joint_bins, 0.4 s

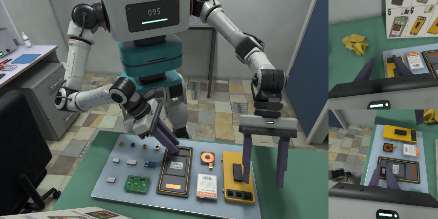R joints 31 28 -34 109 -128 83 -14, 488 -69 48, 28 48 -83, 86 -51 0, 21. L joints 62 17 -51 63 -130 62 2, 721 86 90, 55 -32 -77, -51 -86 0, 70. Torso joints 371. Base. Camera 931 -235 585, -74 24 -62, 34 94 -6

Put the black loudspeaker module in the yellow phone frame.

126 128 127 126 127 124 126 35 128 128 128 128 128 128 128 139 128 128 128 128
